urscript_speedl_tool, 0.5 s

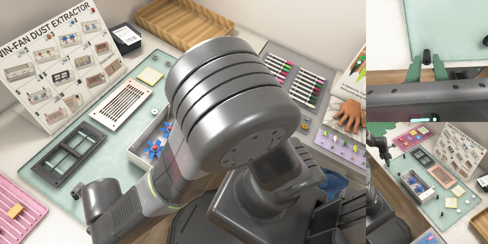R -96 738 156, 0 100 0, 49 0 87, 22. Base. Camera 790, 10 82 57, 99 -12 0

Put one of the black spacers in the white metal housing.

speedl(in_tool([-0.001, 0.012, -0.045, 0.00, 0.00, 0.00]), a=5)
rq_move(255)
set_base([0.000, 0.000, 0.000])
